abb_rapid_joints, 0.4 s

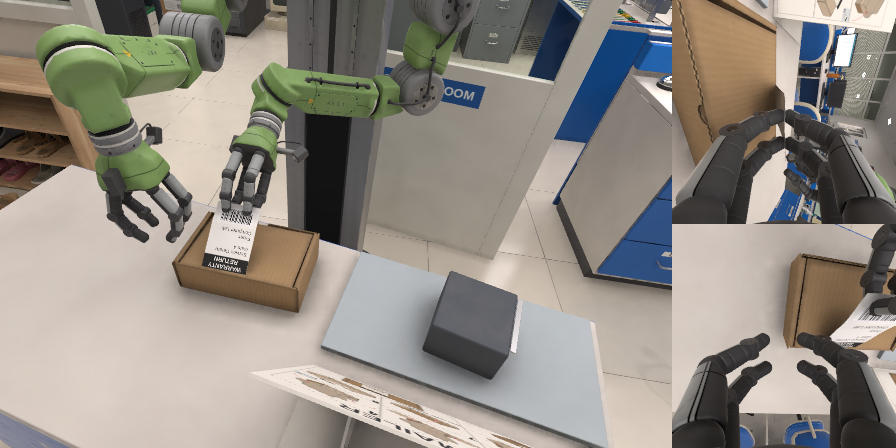R joints -12 7 48 54 136 138 38, 549 -64 124, -1 14 -99, -25 96 14, 29, tips 19 -23 147, 18 22 147, -18 23 146, -18 -23 146. L joints -51 -26 21 106 102 81 41, 465 30 130, 88 12 -46, 45 6 89, 0, tips 18 6 146, 18 -6 146, -18 -4 146, -18 7 146. Torso joints 817. Base. Camera 894 329 573, -70 -20 -68, -33 94 6
T_ROB_R: MoveAbsJ [-12.0,7.3,47.7,53.9,135.8,137.8,37.8], vmax, fine, tool0;
T_ROB_R: g_MoveTo 29.2;
T_ROB_R: Set_thumb [18.6,-22.9,146.7];
T_ROB_R: Set_index [18.4,22.3,146.6];
T_ROB_R: Set_middle [-18.4,23.0,146.4];
T_ROB_R: Set_ring [-18.4,-22.9,146.2];
T_ROB_L: MoveAbsJ [-50.7,-25.6,20.7,106.4,102.3,81.0,40.5], vmax, fine, tool0;
T_ROB_L: g_MoveTo 0.0;
T_ROB_L: Set_thumb [18.2,5.6,145.9];
T_ROB_L: Set_index [18.4,-5.7,146.1];
T_ROB_L: Set_middle [-18.4,-4.1,146.5];
T_ROB_L: Set_ring [-18.4,7.1,146.0];
Set_torso [816.6];
Set_base [0.0,0.0,0.0];

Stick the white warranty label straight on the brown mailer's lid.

T_ROB_R: MoveAbsJ [-23.6,13.1,42.5,52.2,130.8,136.4,53.7], vmax, fine, tool0;
T_ROB_R: Set_thumb [18.6,-22.7,147.0];
T_ROB_R: Set_index [18.4,22.5,146.6];
T_ROB_R: Set_middle [-18.4,23.4,146.5];
T_ROB_R: Set_ring [-18.4,-23.3,146.3];
T_ROB_L: MoveAbsJ [-51.0,-25.8,20.7,105.4,105.9,83.2,39.2], vmax, fine, tool0;
T_ROB_L: Set_thumb [18.2,-3.9,141.5];
T_ROB_L: Set_index [18.4,9.2,138.7];
T_ROB_L: Set_middle [-18.4,12.7,138.0];
T_ROB_L: Set_ring [-18.4,-8.1,138.4];
Set_base [0.0,-0.1,0.0];
